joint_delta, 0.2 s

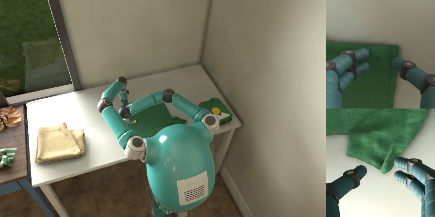R joints 123 4 -80 77 -84 84 97, 350 214 59, -1 0 -100, -100 -2 1, 40, tips 0 -29 146, 12 28 146, -12 28 147. L joints 118 46 -98 64 -72 77 41, 630 153 49, -1 1 -100, 100 2 -1, 34, tips 0 26 146, 12 -25 147, -12 -25 147. Torso joints 399. Base. Camera -726 443 1608, 59 -27 -76, -37 -93 4

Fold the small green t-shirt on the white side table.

R493498491502493494502501t500500500i500500500m500500500 L494496499502495490505501t500500500i500500500m500500500 B500500500
